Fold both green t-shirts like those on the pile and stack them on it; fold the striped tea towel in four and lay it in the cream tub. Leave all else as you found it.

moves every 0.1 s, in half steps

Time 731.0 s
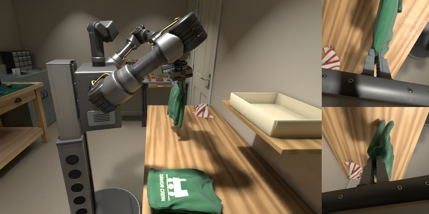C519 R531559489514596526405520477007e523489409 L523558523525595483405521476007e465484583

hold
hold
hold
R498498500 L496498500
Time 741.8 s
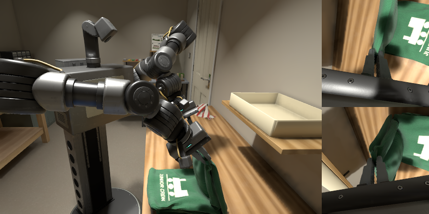C519 R537580364563572528426567494007e431519334 L533580400547586481412547493006e522489460

R452528497 L450526497
R454530497 L454528497
R456530498 L456530498
R456530498 L456532498
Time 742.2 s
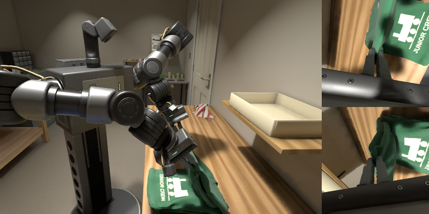C519 R529585364563572528426567494007e424522329 L526585399547586481412547493006e518491454

R456532498 L456532498
R456534498 L458534500
R458536498e471512484 L460534498
R462536498e471514484 L460536498
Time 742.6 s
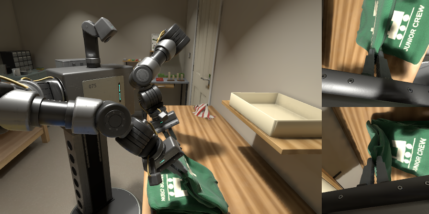C519 R521591363563572528426567494007e418525325 L518591399547586481412547493006e514494448

R464536498 L462536498
R476526499 L476526501
R488512499
hold
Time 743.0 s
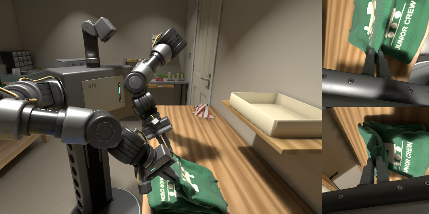C519 R515597362563572528426567494007e415528323 L512597398547586481412547493006e511497443

L500500502
hold
hold
hold
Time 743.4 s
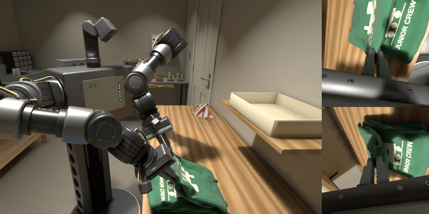C519 R515597363563572528426567494007e415528323 L512597398547586481412547493006e511497443

R500500498 L500500498
hold
hold
hold
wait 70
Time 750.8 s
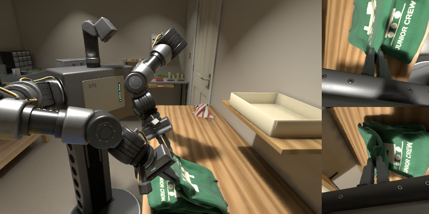C519 R515597362563572528426567494007e415528323 L512597398547586481412547493006e511498443

R492512500 L490512499
R482524499 L482524499
R476534499 L476534499500498498500
R476536499 L478534497
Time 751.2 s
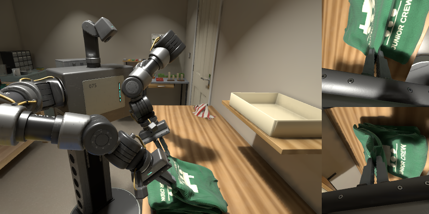C519 R512601362563572528426567494007e413530322 L509602398548586481412547493006e510500440

R478536501 L478536497
R480536501 L480536499
R482538501 L482536501
R482538499 L482538501500500502500
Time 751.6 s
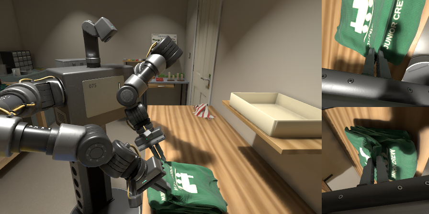C519 R508608362563572528426567494007e410535321 L505609398548586481412547493006e507506435

R482540499 L484538499
R484540499e492520496 L484540499500500502500e491526481
R486540499 L486540499500500502500e487528481
R488536499 L488538499
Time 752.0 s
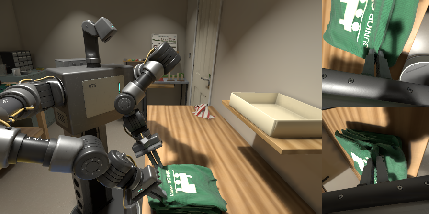C519 R505616362563572528426567494007e409539320 L502616397547586481412546493006e505511431

R492526500 L492526502
hold
hold
hold
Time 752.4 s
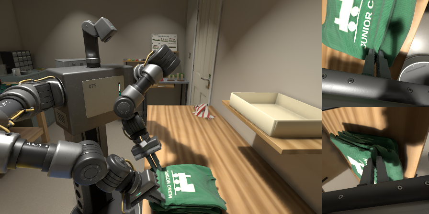C519 R505618362563572528426567494007e409542319 L501618397547586481412546493006e504514430

L500500500
hold
hold
hold
R502498502
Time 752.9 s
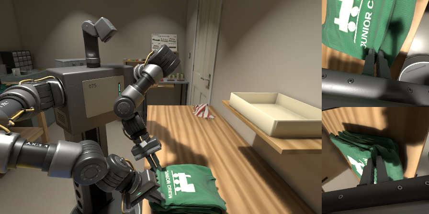C519 R505618362563572528426567494007e409542319 L501618397547586481412546493006e504514430

hold
hold
hold
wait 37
R496498500500502502505 L496498502498500506506
